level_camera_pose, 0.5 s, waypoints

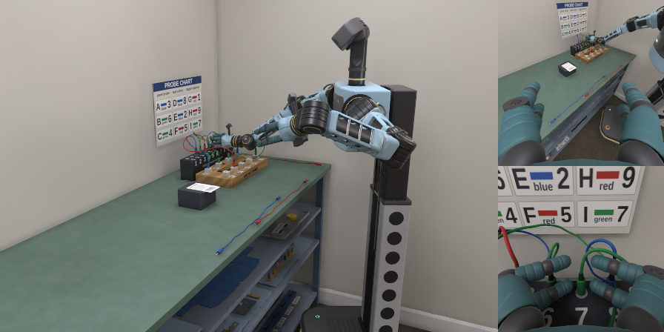R -199 548 2329, -90 6 43, 43 0 90, 22, tips 19 -19 109, 19 19 109, -19 19 109, -19 -19 109. L 91 293 1298, -31 40 86, 94 0 33, 112, tips 19 66 131, 19 -66 131, -19 -66 131, -19 66 131. Base. Camera 685, 0 28 96, 100 0 0
R450637832410506543543500590022t500500500i500500500m500500500r500500500 L523573574469540586594500533112t500500500i500500500m500500500r500500500 B500500500

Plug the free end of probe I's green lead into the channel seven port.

R461628826410505543544502590021m500500501r500499501
